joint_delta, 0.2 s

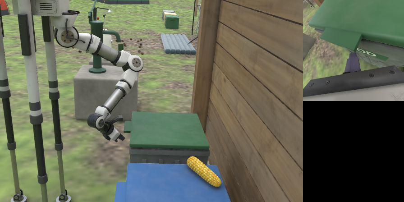R joints -18 69 146 118 148 107 -159, 511 -43 593, 51 54 -67, 58 -79 -20, 0. Torso joints 630. Camera 599 -1521 1386, 4 93 -37, 100 -2 4

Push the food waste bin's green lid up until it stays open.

R488523495507497487516500
